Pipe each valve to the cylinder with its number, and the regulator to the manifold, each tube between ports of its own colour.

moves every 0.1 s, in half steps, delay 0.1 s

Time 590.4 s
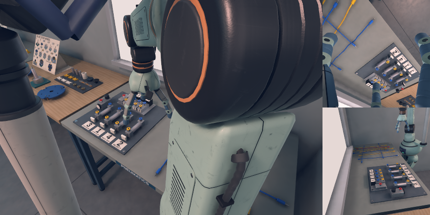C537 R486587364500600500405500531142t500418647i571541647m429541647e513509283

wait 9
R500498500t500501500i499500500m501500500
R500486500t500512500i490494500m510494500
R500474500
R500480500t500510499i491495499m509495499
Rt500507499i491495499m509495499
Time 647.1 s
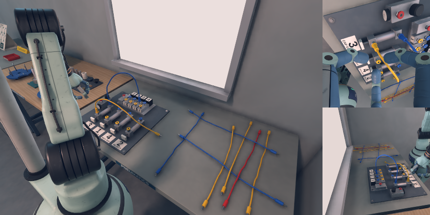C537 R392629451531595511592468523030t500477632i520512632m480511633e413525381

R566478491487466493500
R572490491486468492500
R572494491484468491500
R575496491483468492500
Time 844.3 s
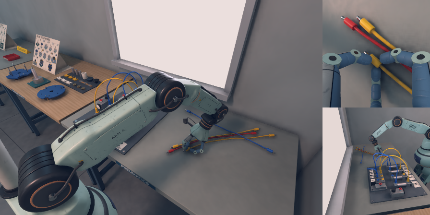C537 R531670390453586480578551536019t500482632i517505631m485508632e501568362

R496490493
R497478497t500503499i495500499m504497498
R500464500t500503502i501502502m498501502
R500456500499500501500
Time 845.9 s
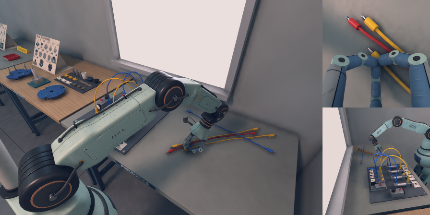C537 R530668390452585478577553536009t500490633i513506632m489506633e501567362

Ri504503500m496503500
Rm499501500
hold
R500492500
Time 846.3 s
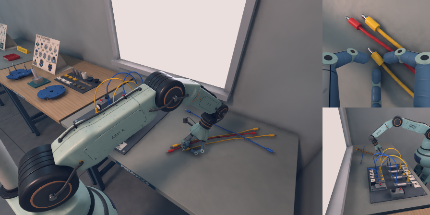C537 R530668389452585478577553536030t500477632i520511632m480512633e501567362

R500476500
R517468508
R546468521
R546480521i499500500
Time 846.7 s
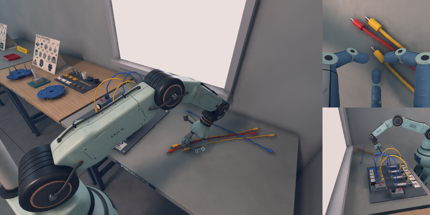C537 R532664390452585478577553536031t500477633i520512632m480512633e500566362

R522492509
hold
hold
R499502499t500499500i501500500m499501500
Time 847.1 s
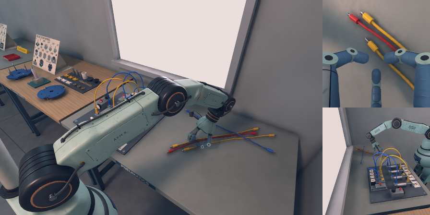C537 R537661393452585478577553536030t500477632i520512632m480512633e502572362

R490506490t500497500i503501500m498501500
R480512484
R484526488
R494538495t500506500i496498500m504497500
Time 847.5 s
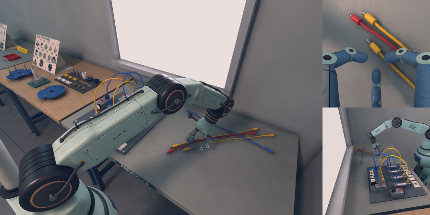C537 R535662391452585478577553536034t500474633i522512632m478513633e502569362

R501532501
R503516503m505498500
R504510501t500503500i496498500m505498500
R504510501t500503500i496498500m505498500
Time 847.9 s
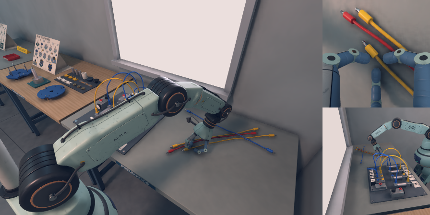C537 R535668391452585478577553536025t500480633i519510632m482510633e502572362

R506512503t500503500i496499500m504497500
R506512500t500504500i495500501m504497500
R504510498t500504500i495501501m504497500
Rt500504500i494502501m505498500
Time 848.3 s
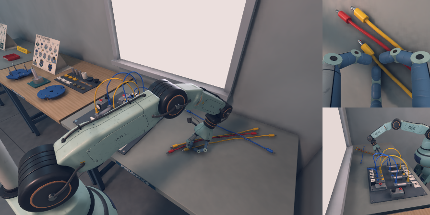C537 R536670391452585479577552536016t500484633i517504632m487507633e503574362

Rt500504500i494502501m505498500
R498508496t500504500i494502501m505498500
R498508496t500505500i494502501m505497500
Rt500505500i494502501m505497500
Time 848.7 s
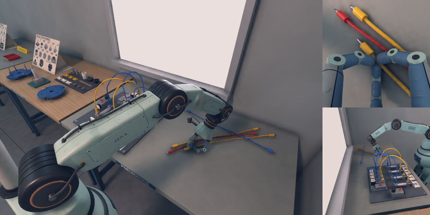C537 R536670392452585479577552536006t500489633i513502632m492504633e503575362

Rt500505499i497505500m505497499
Rt500506499i498505500m506496499
R498506496t500503497i494502498m504497496
R500490497t500505496i491500497m506496494
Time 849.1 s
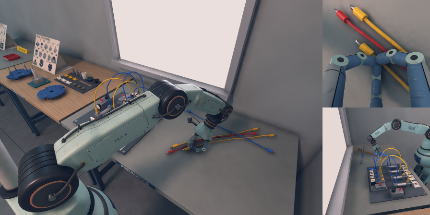C537 R536670391452585479577552536000t500493634i512501632m496503634e503575362

R500468497t500506495i488499495m509494492
R512470487
R529488472
R539504465
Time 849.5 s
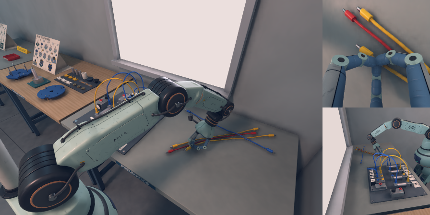C537 R537665390452585479577552536000t500493633i510502632m495503635e503572361

R541506465
R526508475
R508512491
R500516500
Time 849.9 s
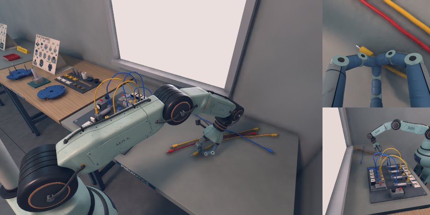C537 R545666383452585478577553536000t500493633i510502632m495503635e507577357

R499522501
R500516500t500501497i495501496m505497493
Rt500489499i506507499m492504497
Rt500479501i514512501m481511498
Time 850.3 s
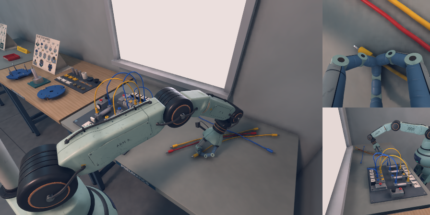C537 R545670383452585478577553536000t500493633i510501632m495503635e507579358

Rt500479503i516513502m480512500
Rt500485502i515511502m482511501
Rt500494500i512509501m487509501
Rt500499499i510508501m489507501
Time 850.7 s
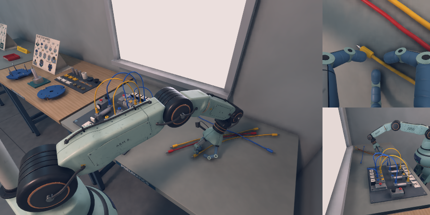C537 R545670383452585478577553536037t500471634i523512631m478512631e507579358

R500504500i508507502m492506502
R500482500t500501499
R501456501i500503503m499502503
R502454504t500505500i494496501m506497501
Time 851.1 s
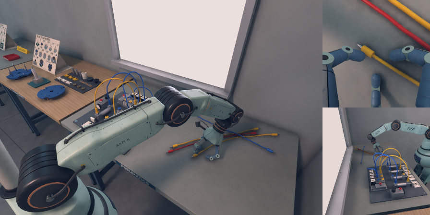C537 R545668383452585478577552536052t500470633i531518632m469518632e507577357

R504472507t500506500i492495500m508495500
R503490506t500506500
Ri495497500m505497500
Ri496497500m504498500
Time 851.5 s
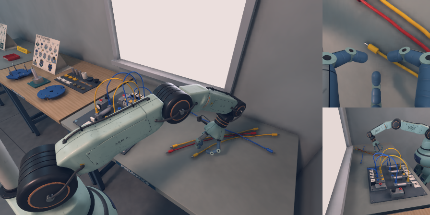C537 R546661384452585478577553536038t500476633i525515633m475514633e506575357

R500500500i499499499m501500499
Rt500503499i497498498m503499498
R499502499t500499499i498499499m501499499
R480514489500488500500t500501498i495497498m505497498
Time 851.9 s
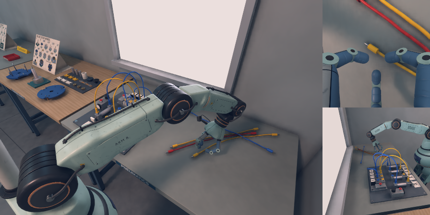C537 R546661384452585478577553536032t500478633i521512632m478513632e506575357

R458530480500474500500t500504497i492495496m508495496
R460538481499480499500t500499501i501500501m500500501
R477538489500492500500t500500501i500500501m500500501
R493528496500498500500t500499502i501501503m499501503
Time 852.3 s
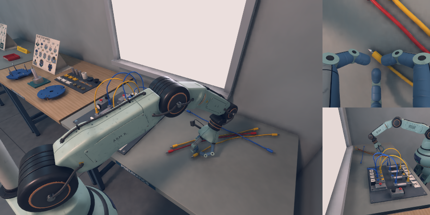C537 R539667381455585472572553545022t500480630i516509630m484509629e504570359

R499516499t500504501i497499502m502499502
R500510500t500505501m503499502
R499512499t500505500i496499501m504499501
R499512499t500504500i496499501m504500501
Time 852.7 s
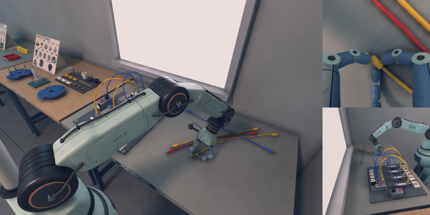C537 R539670381456585472572552545020t500482633i516507632m483508632e504571359

Rt500499500i496500501m504500501
Ri495499500m505499500
Ri500502500m505499500
R497506497t500503499i496501498m503501498
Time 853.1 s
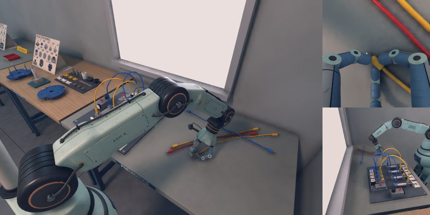C537 R539670381456585472572552545015t500482632i513505632m487505632e504571359

R496498499t500504498i495500497m504501497
R497488500
R500476500m504499498
R500464500t500503499i494497497m505498498
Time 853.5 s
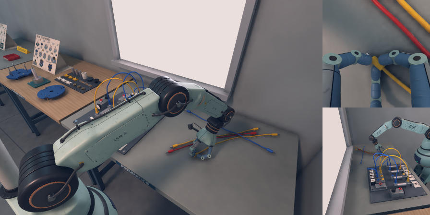C537 R538669381456585472572553545013t500483632i512506632m488506632e503570359

R500458500t500503498m505497497
R500468500t500504498i493496496m506497496
R500488500i492496495m507497495
Rt500505497m508496495
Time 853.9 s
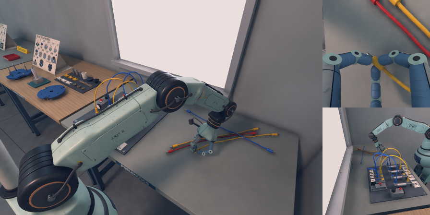C537 R538661381456585472572552545013t500484632i512506632m488506632e502565359

R500500500t500506496i491496494
R501498499i491495493m509496494
R510476498507506496500t500507496i490495493m510495494
R520448497518512490500
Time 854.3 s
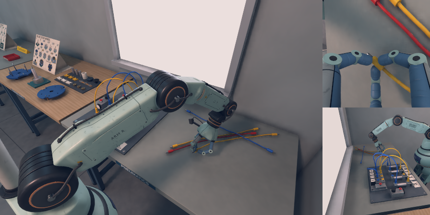C537 R539661381455585473572552545013t500484632i512505632m488506632e502565358

R523438496526516486500
R521446495529518484500
R518450495528520482500
R518450495528520482500
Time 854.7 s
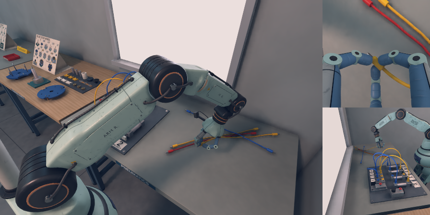C537 R544649380463593495583535544012t500484632i512505632m488505632e499550351

R517450497526520481500
R517450497526520481500
R517450497523520481500
R518450498522522480500
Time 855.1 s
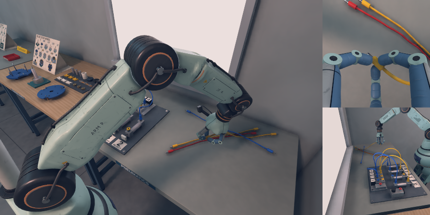C537 R548638380478596518592515535012t500484632i512505632m488506632e493536342

R518448498522522477500
R514448497519522477500
R513446498518522475500
R511446500516520474500
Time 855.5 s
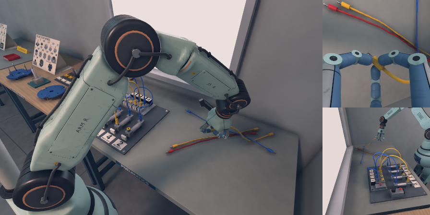C537 R552626380499594535598494519012t500484632i512506632m488506632e483524335

R509442503518522473500
R502440504516522474500
R487438507515522473500
R471438514513520471500
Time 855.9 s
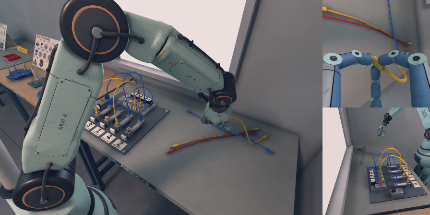C537 R554613381524586545596473501012t500484632i512506632m488506632e471515330

R443448520512520473500i491494493m509495493
R415466527509522476500
R399488529504520479500
R393506529499518480500
